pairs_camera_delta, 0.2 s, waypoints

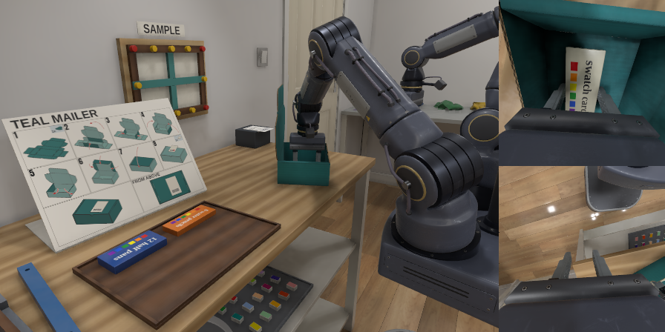R 524 -129 1094, 2 95 32, -71 24 -66, 40. L 190 11 1094, 2 95 32, -98 -3 17, 60. Base. Camera 380, -2 -95 -32

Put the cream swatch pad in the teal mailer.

R: position x=+0 y=+0 z=+0 rotation rx=-0.3 ry=+0.0 rz=+0.1 | L: position x=+0 y=+0 z=+0 rotation rx=-0.2 ry=+0.0 rz=+0.0 grip=+14 | base forward=+0 left=+0 turn_left=+0.0
